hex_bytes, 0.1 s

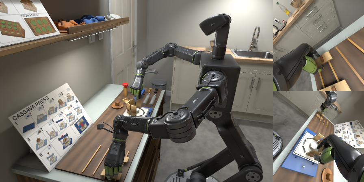R 15 567 1169, -2 100 -1, -34 -2 -94, 12, tips 15 28 124, 15 66 126, 6 44 70, -10 41 64, -22 40 57. L -102 670 632, 0 100 0, 28 0 96, 19, tips 15 -23 124, 15 -71 125, 7 -44 74, -10 -40 66, -22 -39 59. Base. Camera 699, 0 40 91, 100 0 0

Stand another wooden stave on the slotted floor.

7FF8017DA800800800DCF8008008008008008008047F4807800800800800800800800800800800800800CFF80182480080D7C6801800800800800800800800800800800800800
